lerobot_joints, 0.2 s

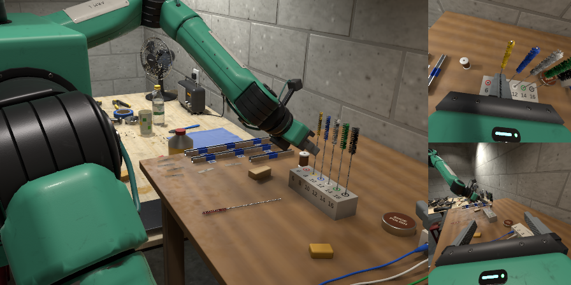R joints 7 42 24 103 -66 72 -62, 554 -421 215, 56 83 -7, 83 -55 13, 110. L joints 107 13 -124 100 -138 57 -74, 697 -10 117, 77 -10 -62, -13 -99 0, 2. Torso joints 592. Camera 18 -623 488, 51 78 -38, 84 -54 1
{"right_j1.pos": 6.6, "right_j2.pos": 42.1, "right_j3.pos": 24.2, "right_j4.pos": 103.4, "right_j5.pos": -65.6, "right_j6.pos": 71.8, "right_j7.pos": -61.6, "right_grip.pos": 100, "left_j1.pos": 107.1, "left_j2.pos": 12.6, "left_j3.pos": -123.8, "left_j4.pos": 99.9, "left_j5.pos": -138.3, "left_j6.pos": 57.0, "left_j7.pos": -73.7, "left_grip.pos": 2, "t1.pos": 592.2}

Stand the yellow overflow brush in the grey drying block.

{"right_j1.pos": 6.6, "right_j2.pos": 42.1, "right_j3.pos": 24.3, "right_j4.pos": 103.4, "right_j5.pos": -65.6, "right_j6.pos": 71.8, "right_j7.pos": -61.6, "right_grip.pos": 100, "left_j1.pos": 107.0, "left_j2.pos": 12.7, "left_j3.pos": -123.9, "left_j4.pos": 100.1, "left_j5.pos": -138.4, "left_j6.pos": 57.1, "left_j7.pos": -73.6, "left_grip.pos": 11, "t1.pos": 592.0}
